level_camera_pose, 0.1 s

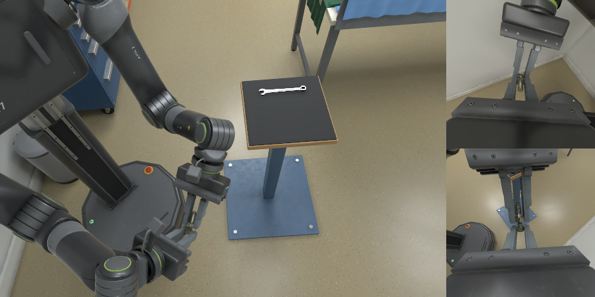R -117 667 174, 42 71 56, 86 -11 -50, 16. L -105 647 199, -29 69 -66, -91 1 41, 16. Camera 824, -5 86 51, 100 5 0
R471667294542571556586489450016 L474662300471569434409501541016

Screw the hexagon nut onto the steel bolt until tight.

R471667293542571556586489450000 L474662300470569435434534567000
